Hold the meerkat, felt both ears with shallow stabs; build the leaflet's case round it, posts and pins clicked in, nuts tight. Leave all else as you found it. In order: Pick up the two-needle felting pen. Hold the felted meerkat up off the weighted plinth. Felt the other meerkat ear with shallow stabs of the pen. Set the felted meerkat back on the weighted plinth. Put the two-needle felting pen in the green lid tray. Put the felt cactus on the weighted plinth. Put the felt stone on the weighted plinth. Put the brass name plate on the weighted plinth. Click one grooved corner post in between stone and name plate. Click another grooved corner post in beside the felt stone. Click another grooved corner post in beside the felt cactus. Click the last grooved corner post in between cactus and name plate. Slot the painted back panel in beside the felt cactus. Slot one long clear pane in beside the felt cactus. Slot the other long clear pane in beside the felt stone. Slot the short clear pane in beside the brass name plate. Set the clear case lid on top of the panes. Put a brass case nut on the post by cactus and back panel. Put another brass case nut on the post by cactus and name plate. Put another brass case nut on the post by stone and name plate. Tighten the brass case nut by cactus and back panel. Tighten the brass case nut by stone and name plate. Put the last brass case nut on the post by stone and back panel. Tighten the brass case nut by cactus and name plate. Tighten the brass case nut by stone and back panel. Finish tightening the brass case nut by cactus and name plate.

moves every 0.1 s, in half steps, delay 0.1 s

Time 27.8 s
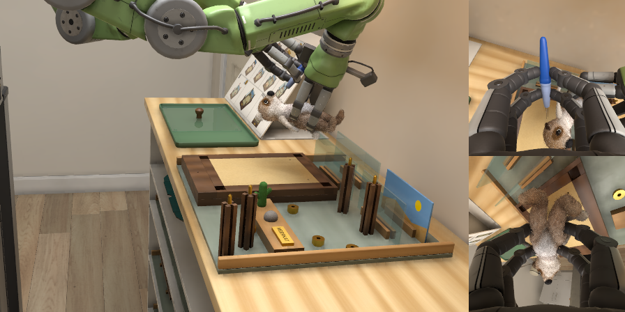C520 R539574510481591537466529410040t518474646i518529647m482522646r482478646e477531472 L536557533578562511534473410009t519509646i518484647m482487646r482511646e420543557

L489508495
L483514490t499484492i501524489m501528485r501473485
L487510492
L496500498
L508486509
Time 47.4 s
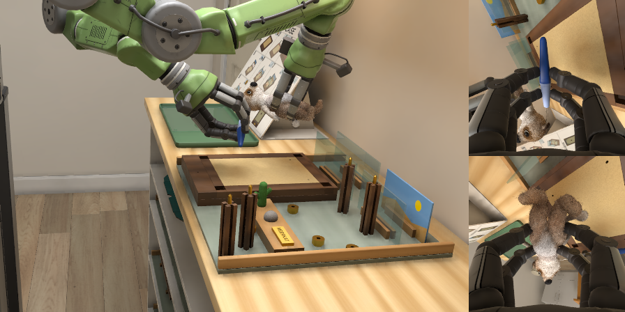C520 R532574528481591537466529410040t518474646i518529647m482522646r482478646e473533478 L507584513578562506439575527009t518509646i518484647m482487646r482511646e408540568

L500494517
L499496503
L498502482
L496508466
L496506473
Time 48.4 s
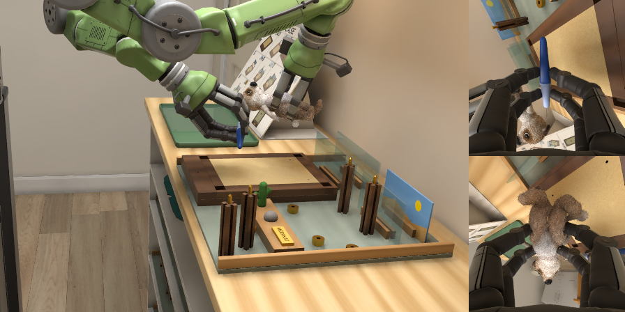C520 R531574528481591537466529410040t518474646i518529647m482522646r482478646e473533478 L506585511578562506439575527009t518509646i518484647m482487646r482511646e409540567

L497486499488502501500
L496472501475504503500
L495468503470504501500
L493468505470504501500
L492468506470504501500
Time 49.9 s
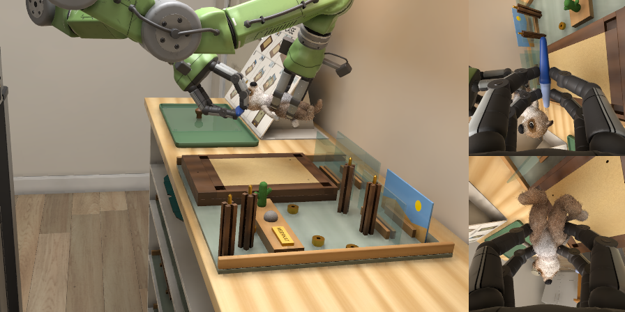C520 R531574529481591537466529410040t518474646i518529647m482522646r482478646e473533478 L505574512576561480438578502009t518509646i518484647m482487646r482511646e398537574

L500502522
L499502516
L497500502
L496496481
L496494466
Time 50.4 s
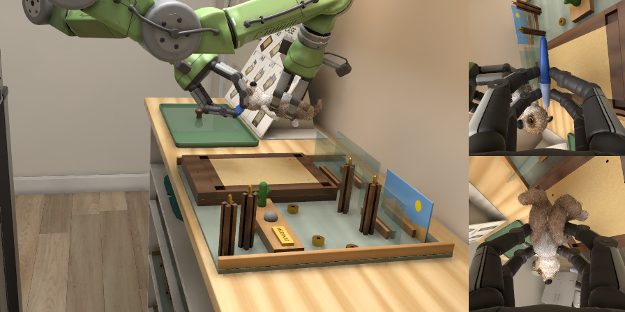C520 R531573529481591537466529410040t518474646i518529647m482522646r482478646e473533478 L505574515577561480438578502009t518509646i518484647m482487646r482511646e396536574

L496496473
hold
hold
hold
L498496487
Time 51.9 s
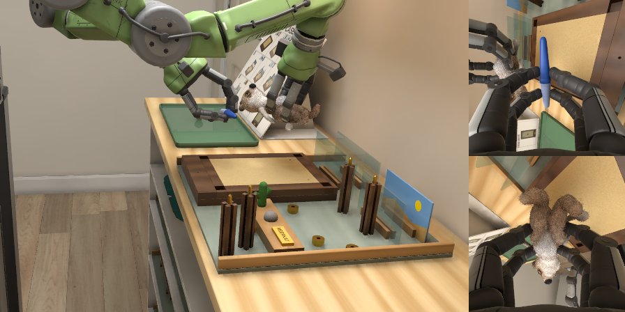C520 R530576527486592538449526418040t518474646i518529647m482522646r482478646e468535475 L499580523573569502434570473009t518509646i518484647m482487646r482511646e399538576

R480516482495572506500 L488516547485460520500
R483516485495574506500 L492516544485460520500
R484516487496574508500 L493516543484460518500
R484516487498576508500 L493514543484462518500
R484516487498576508500 L494514545483464521500
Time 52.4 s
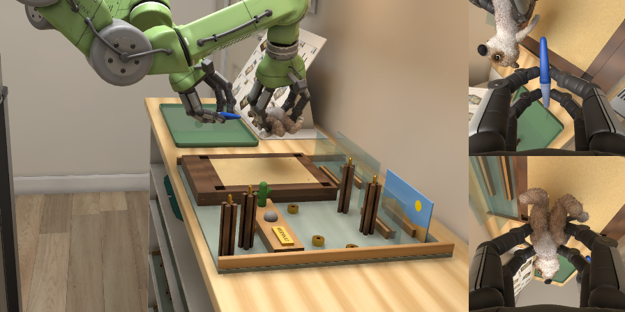C520 R526580522507593535408520467040t518474646i518529647m482522646r482478646e454543470 L496585536556582515441552439009t518509646i518484647m482487646r482511646e399538571

R484514487500576510500 L496514544483462521500
R485514486501576509500 L495514542483462521500
R485514486503574508500 L496514544483462521500
R485514489504574509500 L497516546483462521500
R484516487506576508500 L497518546485462520500
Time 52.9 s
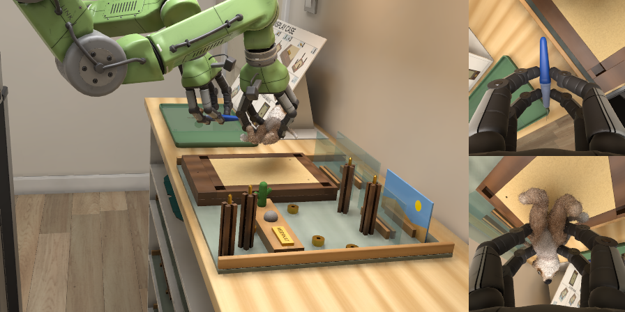C520 R522585518523594524410511543040t518474646i518529647m482522646r482478646e443548467 L494590550529594515462526411009t518509646i518484647m482487646r482511646e403539563

R484516487505576507500 L497516548485462520500
R484516484506574505500 L496518551485462517500
R484518484508572504500 L497520553487460516500
R483518485508562504500 L498522557488460518500
R485518486507550503500 L497524560489460515500
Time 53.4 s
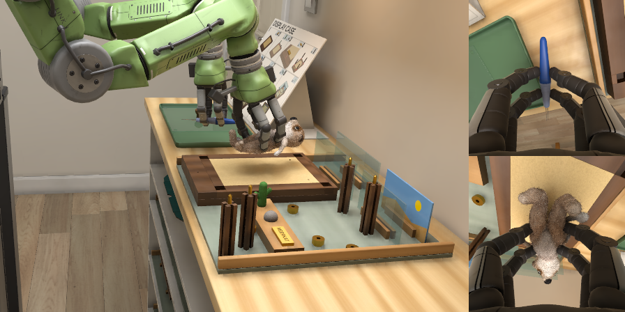C520 R519589514529595512453503588040t518474646i518529647m482522646r482478646e439549464 L493595562510599508491509401009t518509646i518484647m482487646r482511646e410539560

R490524490503530501500 L496524558491464511500
R494530495500512500500 L496522554494470509500
R496534498501504502500 L495518542496478505500
R497532499 L495514528497488502500
R497518499 L496512512498494501500
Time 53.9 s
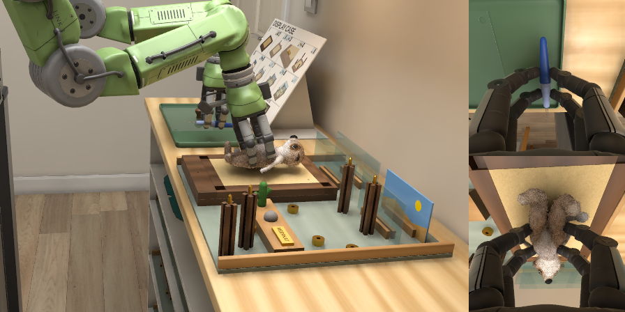C520 R517597512530595507477500597040t518474646i518529647m482522646r482478646e437551463 L492602577498600500521500402009t518509646i518484647m482487646r482511646e418540560

R497504499 L498512504502498499500
L499518498
L499522498
L499528498
L499532498
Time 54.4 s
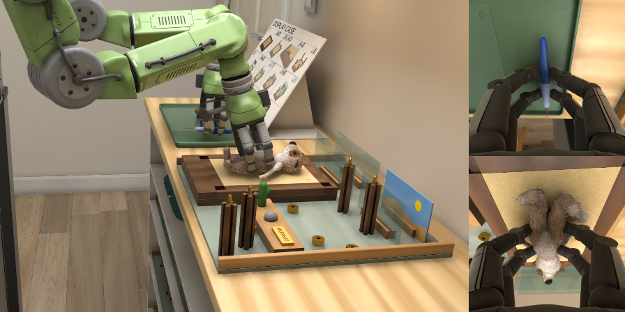C520 R517600512530595507477500597040t518474646i518529647m482522646r482478646e436551462 L492607579498600500524500403009t518509646i518484647m482487646r482511646e419541561

L499522498
hold
Lt500486493m500522490
hold
Lt500489495i500515494m500517493r500482492
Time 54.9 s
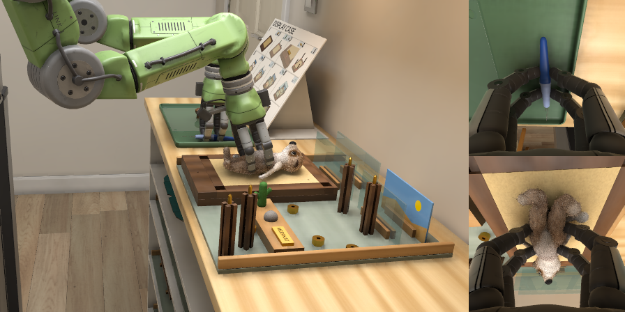C520 R517600512530595507477500597040t518474646i518529647m482522646r482478646e436551462 L492611579498600500524500403009t518509646i518484647m482487646r482511646e419543561

Rt500506498i500487496m500495498r500506498 Lt500496499i500505499m500506498r500494498
Rt500495500i500500499m500508500r500493500 Lt500501500i500499500m500499500r500501500
Rt500488501i500509500m500517501r500484501 Lt500501500i500499500r500501500
Rt500488500i500510500m500518501r500484501 Lt500502500i500498500m500499500r500501500
Rt500491500i500509500m500512501 Lt500502499i500497500m500498499r500502499
Rt500497500i500504500r500495500 Lt500508500i500494500m500494500r500505499
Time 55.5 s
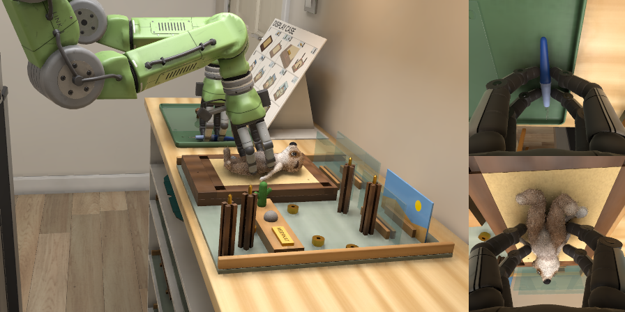C520 R517600512530595507477500597058t518463647i518537647m482536646r482465647e436551462 L492611579498600500524500403012t518511647i518483647m482485646r482514647e419543561

Rm500501500 Lt500515500i500487500m500488500r500511500
Rt500501500i500499500 Lt500516500i500485500m500491500
Lt500514500i500486500m500496500
R499496498 L497498499t500509500
R499482498 L499482498t500504501i500498501r500504501
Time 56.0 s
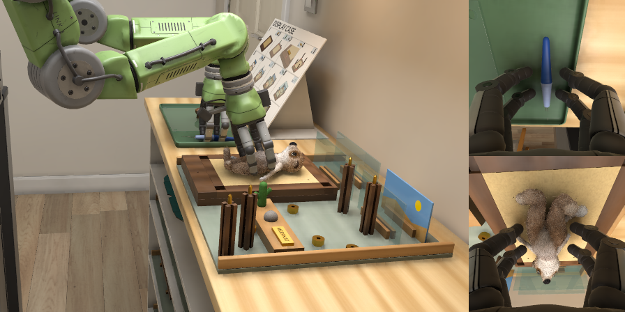C520 R517600512530595507477500597065t518460647i518540647m482540647r482460647e436551462 L492611579498600500524500403039t518526646i518470646m482475646r482522646e419543561

R499466498 L498464497t500499501i500503500r500502500
R499464498 L500460500
R497468499 L499464506t500496500i500505500
R497476499 L503460522i500504500
R499482498 L507450542i500504500
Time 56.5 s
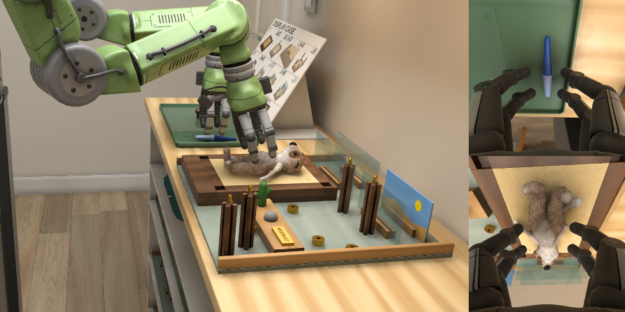C520 R517592512530595508477499597065t518460647i518540647m482540647r482460647e437550463 L492602580498600500524500403038t518525646i518471646m482475646r482525646e419540561

R502486496498500501500 L508436562t500497499i500505499m500505499r500494499
R509484492498500504500 L511422573t500491497i500512497m500513496r500486496
R516480482496500512500 L510418575500500500500t500499500i500501500m500501500r500499500
R524476471495500521500 L510422571501502497500t500504502m500495502r500506502
R530472465492500527500 L507438556i500495502
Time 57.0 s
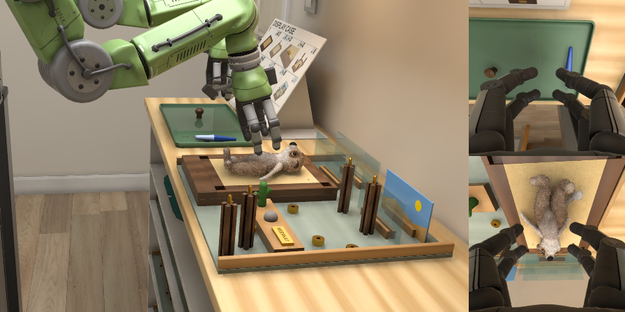C520 R519588510526596506477500597064t518460647i518540647m482540647r482460647e441549465 L495585596499600499524499403024t518519645i518480645m482483644r482516644e426534565

R530470465493500532500 L504458538
R527470469494500526500 L502478521t500501500m500498500
R522474473495500518500
R512484482497500509500
R502494492498500504500
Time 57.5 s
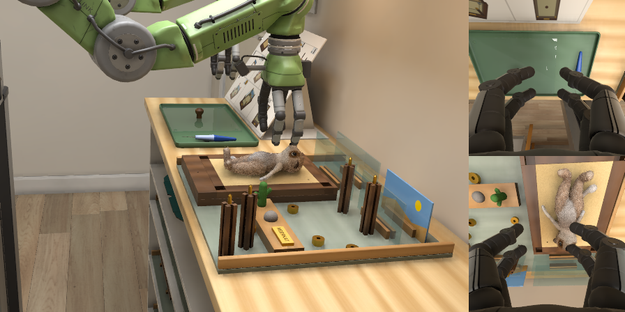C520 R526580501502600500477500597064t518460647i518540647m482540647r482460647e457540472 L497576606499600499523499403034t518525647i518475647m482475647r482525647e431528569

L496498498
R499498498
hold
hold
hold
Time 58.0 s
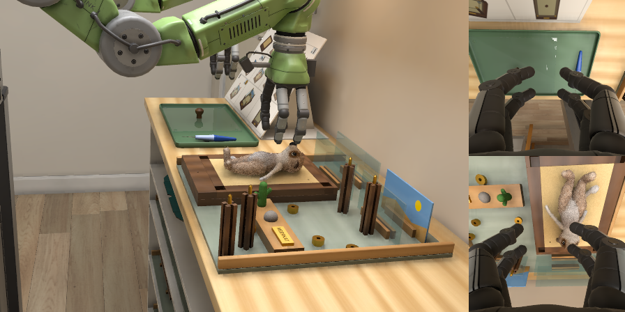C520 R527580500500600499477501597064t518460647i518540647m482540647r482460647e458539472 L496576606499600500523500403034t518525647i518475647m482475646r482525647e431528569

hold
B500499500
B496491500
B490477501
B485464502
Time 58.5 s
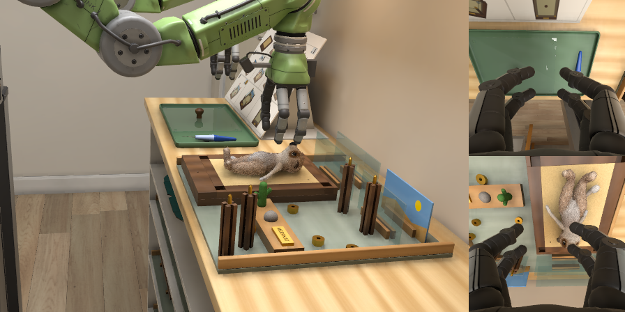C520 R527580499500600499477501597064t518460647i518540647m482540647r482460647e458539470 L496576605499600499523499403034t518525647i518475647m482475646r482525647e431528567

B482458503
B482458502
B485466502
B492481501
hold
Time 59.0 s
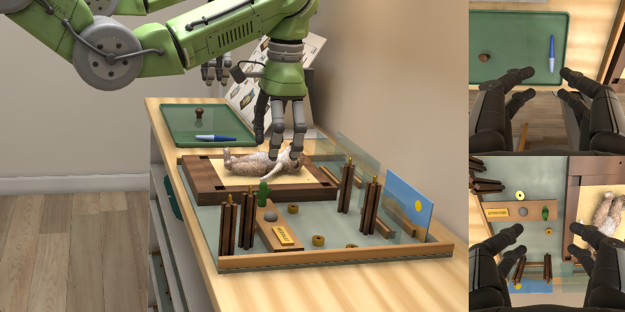C520 R522580475501600500476500597064t518460647i518540647m482540647r482460647e454539449 L491574580500600500524501403034t518525647i518475647m482475646r482525647e426528545

hold
hold
hold
hold
hold
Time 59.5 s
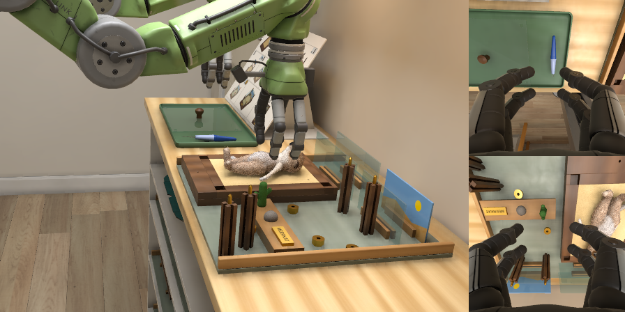C520 R523580479500600499476501597064t518460647i518540647m482540647r482460647e455539448 L492577584499600499524499403034t518525647i518475647m482475646r482525647e426528545

hold
hold
hold
hold
R499512506t500506500i500494500m500494500r500506500
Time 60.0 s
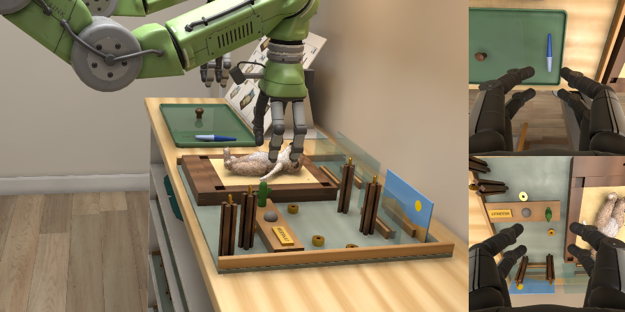C520 R523580476500600500476500597064t518460647i518540647m482540647r482460647e455539448 L491575581499600500524500403034t518525647i518475647m482475646r482525647e426528544

R499524503t500511500i500489500m500489500r500511500
R498528501t500512500i500488500m500488500r500512500
R499526498t500512500i500488500m500488500r500512500
R499518498t500505500i500495500m500495500r500505500
Rt500505499i500493498m500493498r500507498
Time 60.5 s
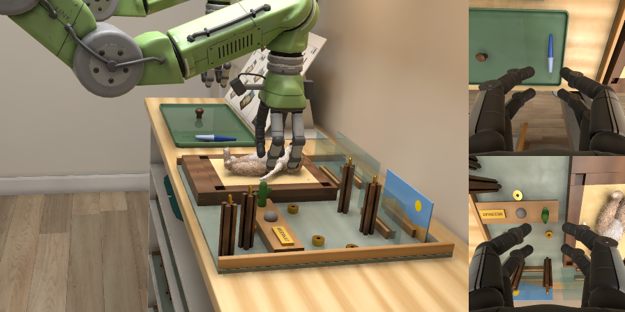C520 R523586477500600499476501597039t518473647i518528647m482528647r482472647e454542448 L491575582499600500524500403034t518525647i518475647m482475646r482525647e426528544

Rt500502500i500497500m500498500r500503500
R498498501t500504500i500495500m500496500r500505500
Rt500501500i500499500m500500501r500501500
Rt500506498i500492498m500492498r500508498
R498498497t500501500i500499500m500498500r500502500
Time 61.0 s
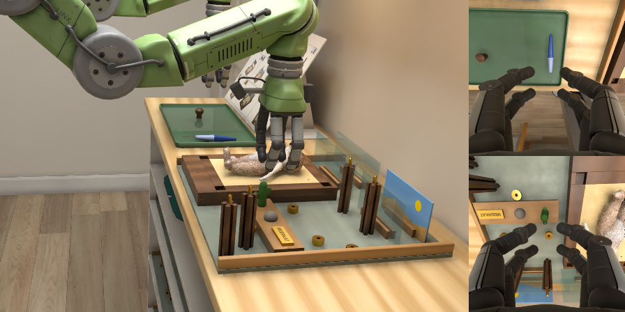C520 R523587478500600499476501597026t518479646i518521646m482522647r482479646e454542448 L491576582499600499524500403034t518525647i518475647m482475646r482525647e426528544

R497498495t500502499i500497499m500496499r500503499
Rt500506499i500491498m500491498r500508498
Rt500499501i500502501m500501501r500498501
hold
hold
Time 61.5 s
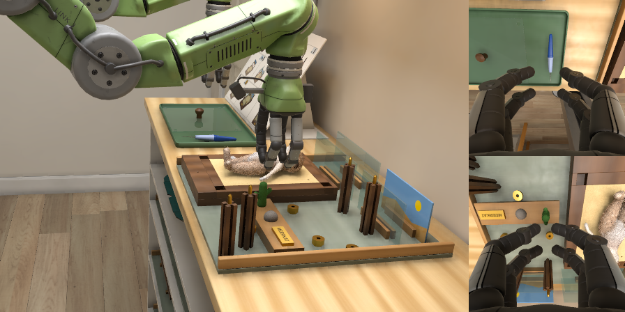C520 R523586477500600499476501597014t518484645i518514645m482515645r482485645e454542448 L491576582499600499524500403034t518525647i518475647m482475646r482525647e426528544

R497514499501498502500
R498532497
R498542497
R498544497
R498538497
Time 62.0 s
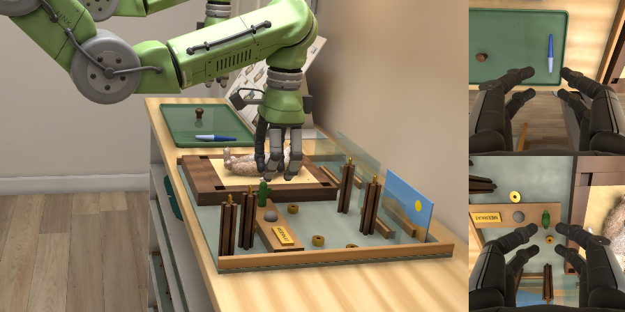C520 R523592477499600500475500597024t518480647i518520647m482520647r482480647e454545447 L491576582499600500524500403034t518525647i518475647m482475646r482525647e426528544

R499528498
R497514499
hold
hold
hold
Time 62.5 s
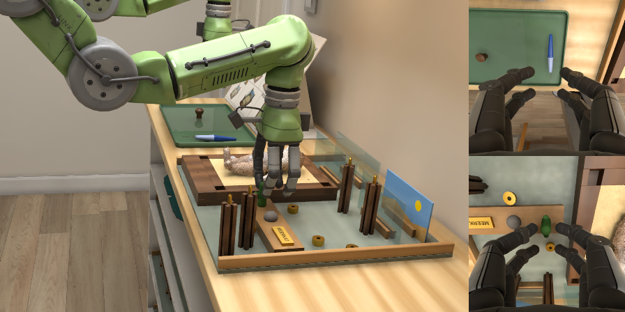C520 R523599477500600500475500597024t518480647i518520647m482520647r482480647e453547447 L491576582499600499524500403034t518525647i518475647m482475646r482525647e426528544

Rt500503500i500497500m500497500r500503500
Rt500505500i500495500m500495500r500505500
Rt500505500i500495500m500495500r500505500
Rt500505500i500495500m500495500r500505500
Rt500505500i500495500m500495500r500505500
Rt500505500i500495500m500494500r500505500
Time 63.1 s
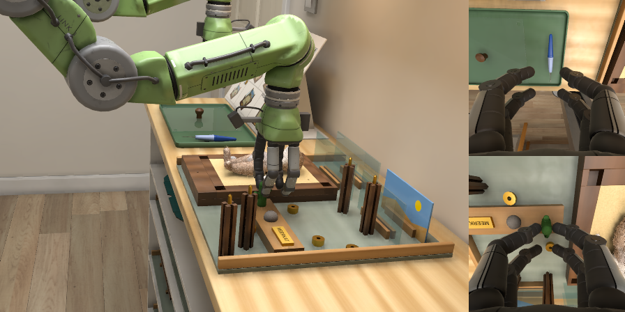C520 R523599477500600500475500597012t518486647i518515647m482514647r482486647e453547447 L491576582499600499524500403034t518525647i518475647m482475646r482525647e426528544

Rt500500499i500500499m500494500r500505500
Rt500499499i500500499m500494500r500505500
Rm500495500r500505500
Rm500498500r500503500
Rt500511496i500484494m500485492r500514493
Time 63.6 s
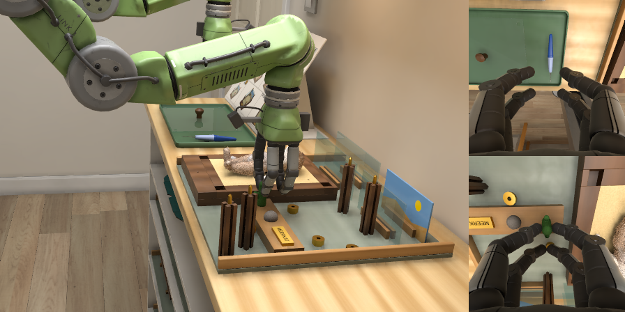C520 R523599477500600500475500597012t518486646i518515647m482507647r482492647e453547447 L491576582499600499524500403034t518525647i518475647m482475646r482525647e426528544

Rt500521490i500470485m500472482r500528483
R497496499t500527485i500463477m500464473r500536474
R499484498r500535475
R500474500
R503472512
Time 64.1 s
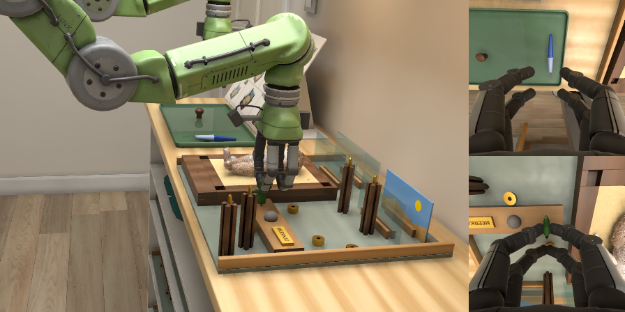C520 R523597477500600500475500597002t518491645i518509645m482504645r482495645e453546447 L491576582499600499524500403034t518525647i518475647m482475646r482525647e426528544

R508474529m500465475
R514472549
R521466570
R527460588
R529456599
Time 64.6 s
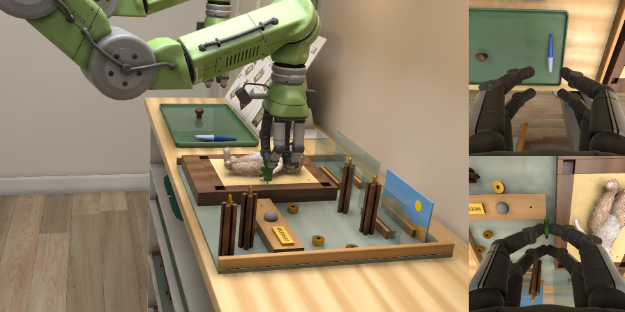C520 R527589490500600500475500597001t518492645i518509645m482504645r482495645e463541455 L491576582499600500524500403034t518525647i518475647m482475646r482525647e426528544

R531456602
R531460605
R531466605
R531476602
R526496591
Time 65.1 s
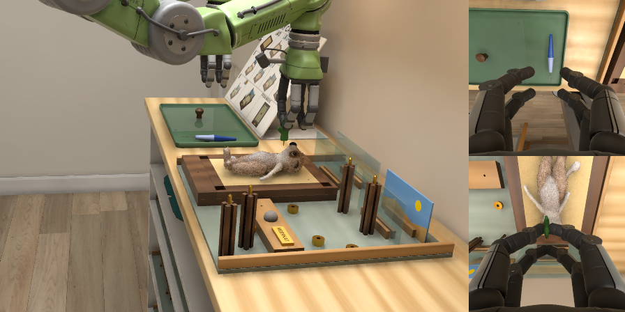C520 R535579516499600499475501597001t518492645i518509645m482504645r482495645e475531471 L491576582499600500524500403034t518525647i518475647m482475646r482525647e426528544

R521520573
R514546546
R507560524
R502558506
R499546498
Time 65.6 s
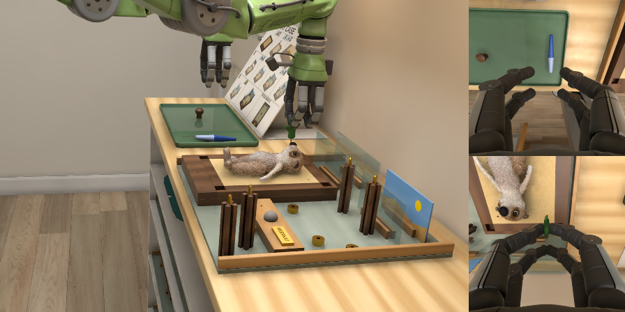C520 R540587534499600499475501597001t518492645i518509645m482504645r482495645e483523483 L491576582499600499524500403034t518525647i518475647m482475646r482525647e426528544

R499526496
hold
R498500497
hold
hold
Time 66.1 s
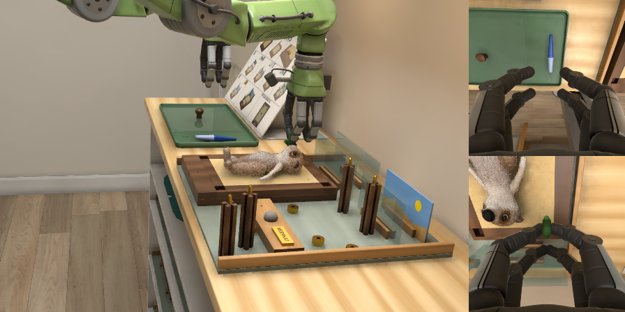C520 R541593535499600500475500597003t518491645i518510645m482504645r482495645e483524483 L491576582499600499524500403034t518525647i518475647m482475646r482525647e426528544

hold
hold
R499498496
hold
R499498496
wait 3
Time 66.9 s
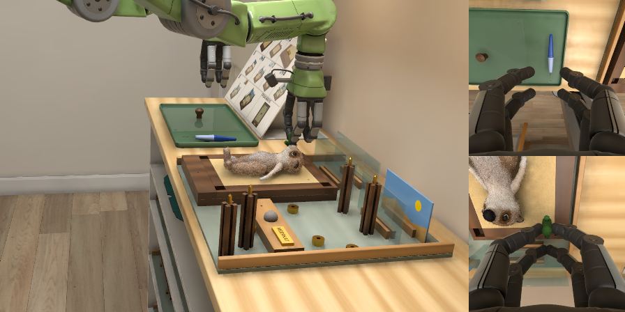C520 R541593534500600500475500597007t518489646i518512646m482504645r482495645e483524483 L491576582499600499524500403034t518525647i518475647m482475646r482525647e426528544

hold
R501498497
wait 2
R498500497
R498504497
R498508497
R498510497
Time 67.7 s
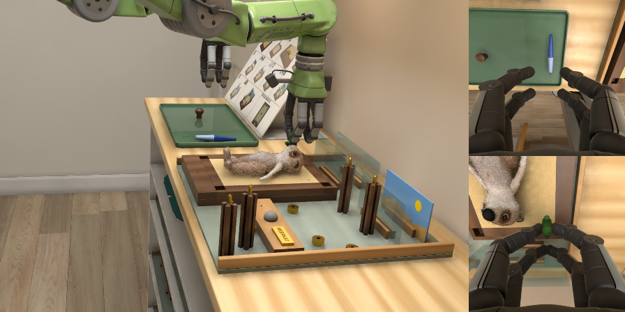C520 R541594534500600500475500597007t518489646i518512646m482504645r482495645e484524483 L491576582499600499524500403034t518525647i518475647m482475646r482525647e426528544

R498510497
R498510497
R498510497
R498510497
R498510497
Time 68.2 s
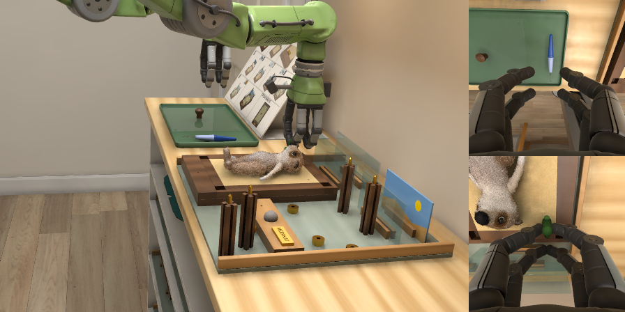C520 R541597534499600500475500597007t518489646i518512646m482504645r482495645e484524483 L491576582499600499524500403034t518525647i518475647m482475646r482525647e426528544

R498514497
R498516497
hold
hold
R499500498
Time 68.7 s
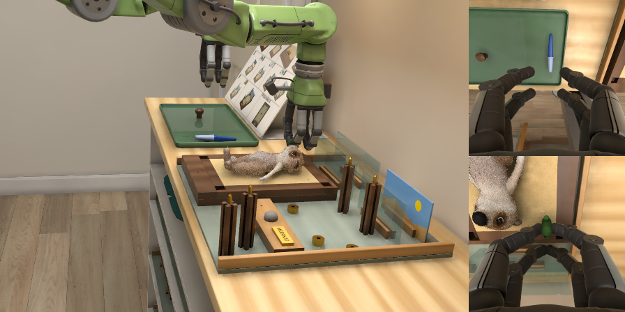C520 R541598534499600500475500597007t519489646i518512645m482504645r482495645e485523484 L491575582500600500524500403034t518525647i518475647m482475646r482525647e426528544

hold
R499502498
hold
hold
hold
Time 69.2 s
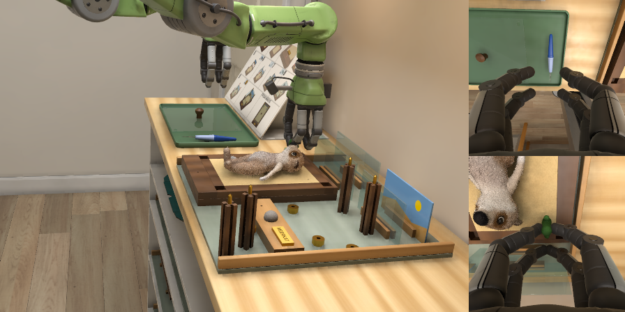C520 R541597534499600500475500597007t519489646i518512645m482504645r482495645e484524483 L491576582499600499524500403034t518525647i518475647m482475646r482525647e426528544

R498500497t500518491i500475487m500476485r500524486
Rt500504499i500493498m500494498r500506498
Rt500499500i500501500m500501500r500499500
R498496497t500499500m500501500r500499500
R498480497t500499499i500501499m500501499r500499499
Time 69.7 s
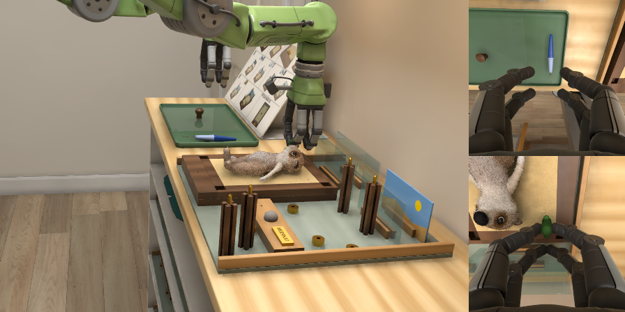C520 R541597534499600500475500597010t519487646i518513646m482506646r482493646e484524483 L491576582499600499524500403034t518525647i518475647m482475646r482525647e426528544

R498464497t500498499i500501499m500501499r500498499
R496454491t500493500i500506500m500509500r500491500
R493456478t500489501i500511501m500516501r500485501
R487464453t500492501i500508501m500515501
R480476429500498500500t500497500
